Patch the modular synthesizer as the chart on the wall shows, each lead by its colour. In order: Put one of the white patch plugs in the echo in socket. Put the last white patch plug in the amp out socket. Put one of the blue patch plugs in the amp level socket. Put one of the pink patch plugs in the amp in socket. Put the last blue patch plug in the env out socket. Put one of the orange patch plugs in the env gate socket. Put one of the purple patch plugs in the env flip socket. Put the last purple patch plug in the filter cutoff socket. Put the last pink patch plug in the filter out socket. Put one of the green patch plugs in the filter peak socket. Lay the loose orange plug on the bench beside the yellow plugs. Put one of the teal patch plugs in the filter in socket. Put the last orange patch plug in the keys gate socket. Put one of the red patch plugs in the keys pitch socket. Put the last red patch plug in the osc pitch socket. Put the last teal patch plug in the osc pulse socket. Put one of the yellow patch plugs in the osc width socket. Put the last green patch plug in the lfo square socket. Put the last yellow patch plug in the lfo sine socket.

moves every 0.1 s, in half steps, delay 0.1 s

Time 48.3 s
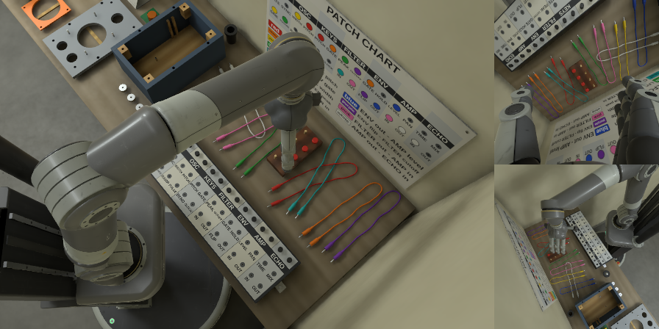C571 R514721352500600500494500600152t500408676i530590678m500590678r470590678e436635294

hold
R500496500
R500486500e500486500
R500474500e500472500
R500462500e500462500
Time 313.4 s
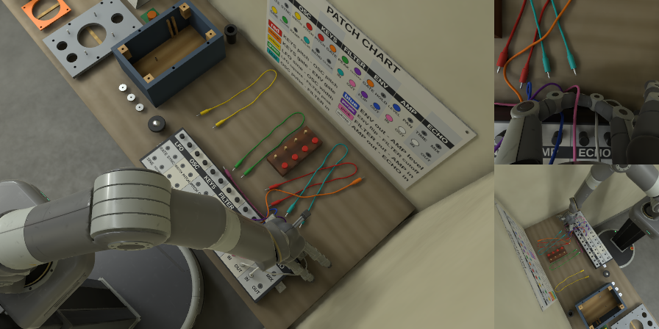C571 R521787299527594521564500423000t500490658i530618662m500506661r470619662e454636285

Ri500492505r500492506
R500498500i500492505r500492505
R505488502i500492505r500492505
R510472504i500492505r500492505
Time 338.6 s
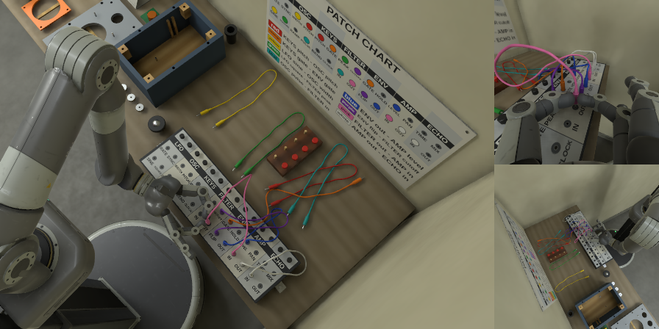C571 R464772307585526454452502413003t500485659i530595677m500511661r470594677e420657357

R501508497
R500506500t500511492m500483489e509504496
R501506502501500502500t500513491m500480487r500501499e510500494
R501506502501500504500t500515490m500478485
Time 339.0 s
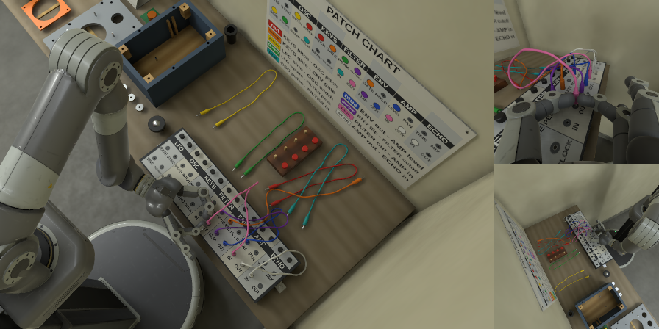C571 R464773307584527454451502413003t500485658i530595677m500511661r470594677e421659357

R501506502501498504500t500516489m500475482
R501506502501498504500t500518488m500473480
R500506500504500505500t500519487m500471479
R500506500504500505500
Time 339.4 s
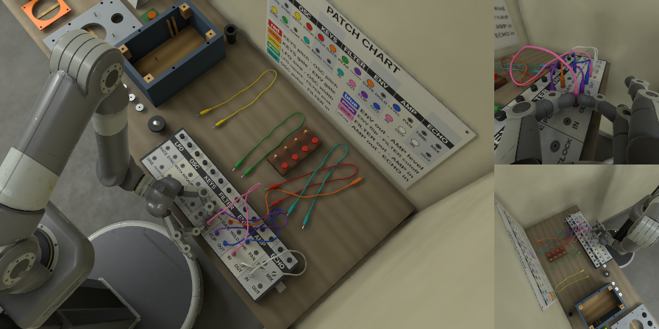C571 R464774307584529455452502412000t500487657i530595677m500506657r470594676e422658356

R501506497501500504500t500515491m500479486
R501504497501500504500t500513493i500502499m500482489r500502500
Rt500511494i500504498m500485491r500504499
Rt500509496i500506497m500488494r500506498
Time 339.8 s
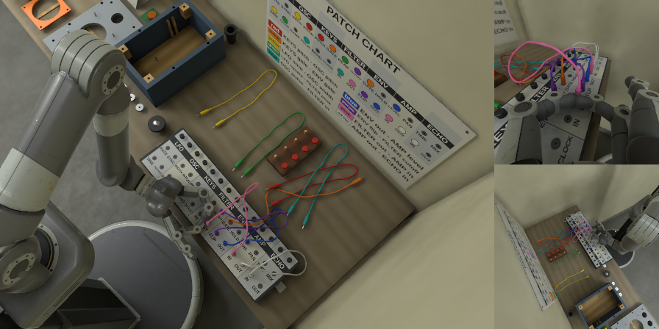C571 R464775307583532455452502412000t500488656i530595676m500505657r470596676e424657355

Rt500507497i500508496m500491496r500507496
Rt500504498i500509495m500494498r500508495
Rt500503499i500509495m500498500r500509495
Rt500502499i500509494r500509494
